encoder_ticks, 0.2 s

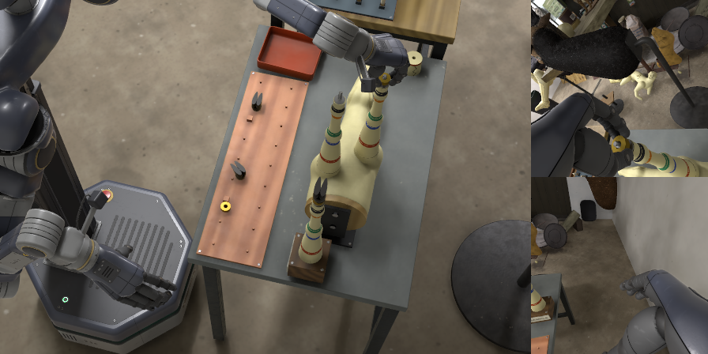R joints 99 43 -47 132 67 -100 42, 351 -338 442, 25 43 -87, 87 -50 0, 96, tips 15 -12 123, 21 106 124, 4 106 125, -13 107 122, -28 104 102. L joints 12 92 -70 48 39 -90 61, 709 176 482, 4 10 -99, -84 -54 -9, 16, tips 15 -31 124, 23 -58 125, 6 -64 126, -10 -43 56, -22 -42 51. Torso joints 678. Base. Camera 685 -825 1847, -11 46 -88, 97 25 1
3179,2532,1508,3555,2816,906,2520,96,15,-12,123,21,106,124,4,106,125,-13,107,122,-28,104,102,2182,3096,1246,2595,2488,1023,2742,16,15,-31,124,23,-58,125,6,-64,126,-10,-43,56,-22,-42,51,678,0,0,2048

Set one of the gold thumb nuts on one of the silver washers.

3178,2533,1508,3555,2815,906,2521,96,15,-12,123,21,106,124,4,106,125,-13,107,122,-28,104,102,2182,3095,1246,2594,2487,1024,2741,2,15,-32,124,23,-57,124,6,-64,125,-10,-43,56,-21,-41,52,678,0,0,2048
